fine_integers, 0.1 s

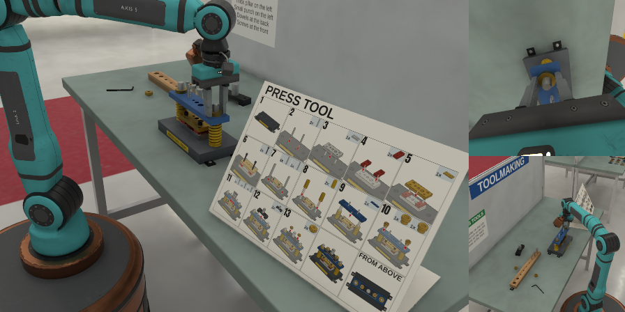R 263 -470 999, 1 0 -100, -92 39 -1, 32. Base. Camera -567 -1053 1418, 74 47 -48, 54 -84 3
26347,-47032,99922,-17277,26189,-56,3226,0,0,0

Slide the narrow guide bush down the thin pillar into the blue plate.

26373,-47026,99896,-17319,26251,-109,4626,11,13,5
